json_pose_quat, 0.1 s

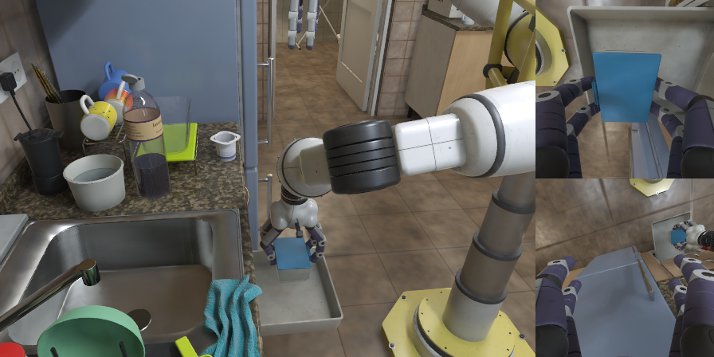R 748 -216 1159, 0 0 -100, -13 99 0, 202, tips 29 -117 235, 29 116 235, -29 116 235, -29 -116 235. L 664 220 550, 2 -6 -100, 93 38 0, 110, tips 29 65 234, 29 -71 235, -29 -61 234, -29 64 234. Camera 453 1229 1492, 24 -81 -53, -96 -28 1
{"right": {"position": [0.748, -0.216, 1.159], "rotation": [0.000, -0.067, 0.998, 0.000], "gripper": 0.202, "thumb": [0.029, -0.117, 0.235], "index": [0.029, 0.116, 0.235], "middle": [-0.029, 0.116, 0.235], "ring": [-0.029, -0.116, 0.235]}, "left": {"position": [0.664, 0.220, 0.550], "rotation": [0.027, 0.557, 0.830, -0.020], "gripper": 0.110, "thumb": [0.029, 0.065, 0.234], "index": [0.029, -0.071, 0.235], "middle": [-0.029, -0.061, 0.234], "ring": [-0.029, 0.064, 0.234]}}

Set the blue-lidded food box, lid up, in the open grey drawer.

{"left": {"position": [0.659, 0.228, 0.493], "rotation": [0.030, 0.550, 0.835, -0.017], "gripper": 0.095, "thumb": [0.029, 0.055, 0.233], "index": [0.029, -0.055, 0.234], "middle": [-0.029, -0.047, 0.232], "ring": [-0.029, 0.047, 0.233]}}
